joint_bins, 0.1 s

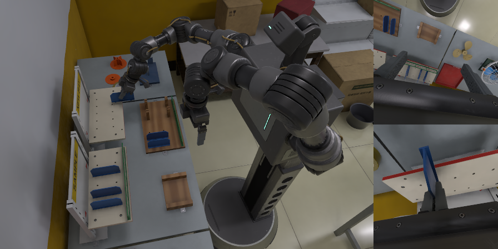R joints 52 67 -60 94 -56 -27 110, 570 -517 213, 50 -6 -86, 14 99 1, 2. L joints 148 5 -113 113 -49 47 -157, 385 31 552, 0 0 -100, 0 100 0, 110. Torso joints 887. Base. Camera 612 548 1287, -22 -57 -79, -94 33 3

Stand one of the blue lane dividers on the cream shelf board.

139 119 121 108 129 133 119 0 128 128 128 128 128 128 128 255 128 128 128 128
